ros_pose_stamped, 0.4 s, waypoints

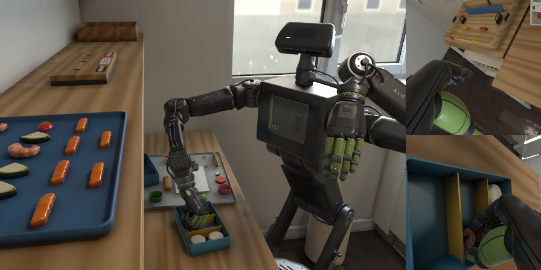R 510 -35 24, 39 -5 -92, -37 90 -21, 13, tips 15 27 125, 15 67 126, 7 43 70, -10 41 62, -22 40 56. L 376 335 374, -1 1 -100, -90 -43 0, 96, tips 15 12 123, 21 -106 124, 4 -106 125, -13 -107 122, -28 -104 102. Base. Camera 1046 678 740, -59 -71 -40, -77 64 0
right_pose: {position: {x: 0.5099, y: -0.0353, z: 0.0239}, orientation: {x: -0.208, y: 0.957, z: -0.069, w: 0.189}}
right_gripper: {position: 0.0130}
right_thumb: {thumb_x: 0.0148, thumb_y: 0.0274, thumb_z: 0.1247}
right_index: {index_x: 0.0148, index_y: 0.0673, index_z: 0.1260}
right_middle: {middle_x: 0.0068, middle_y: 0.0435, middle_z: 0.0699}
right_ring: {ring_x: -0.0098, ring_y: 0.0411, ring_z: 0.0621}
right_little: {little_x: -0.0217, little_y: 0.0401, little_z: 0.0563}
left_pose: {position: {x: 0.3765, y: 0.3349, z: 0.3744}, orientation: {x: -0.845, y: 0.535, z: 0.004, w: 0.001}}
left_gripper: {position: 0.0960}
left_thumb: {thumb_x: 0.0150, thumb_y: 0.0120, thumb_z: 0.1231}
left_index: {index_x: 0.0211, index_y: -0.1057, index_z: 0.1242}
left_middle: {middle_x: 0.0040, middle_y: -0.1062, middle_z: 0.1253}
left_ring: {ring_x: -0.0126, ring_y: -0.1069, ring_z: 0.1215}
left_little: {little_x: -0.0281, little_y: -0.1044, little_z: 0.1022}
base: {forward: 0.0000, left: 0.0000, turn_left: 0.000}

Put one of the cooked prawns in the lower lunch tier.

right_pose: {position: {x: 0.5098, y: -0.0353, z: 0.0231}, orientation: {x: -0.200, y: 0.959, z: -0.069, w: 0.189}}
right_gripper: {position: 0.0161}
right_thumb: {thumb_x: 0.0147, thumb_y: 0.0249, thumb_z: 0.1246}
right_index: {index_x: 0.0147, index_y: 0.0701, index_z: 0.1259}
right_middle: {middle_x: 0.0067, middle_y: 0.0435, middle_z: 0.0701}
right_little: {little_x: -0.0214, little_y: 0.0401, little_z: 0.0565}
left_pose: {position: {x: 0.3762, y: 0.3340, z: 0.3744}, orientation: {x: -0.845, y: 0.535, z: 0.004, w: 0.001}}
base: {forward: -0.0001, left: 0.0001, turn_left: -0.001}
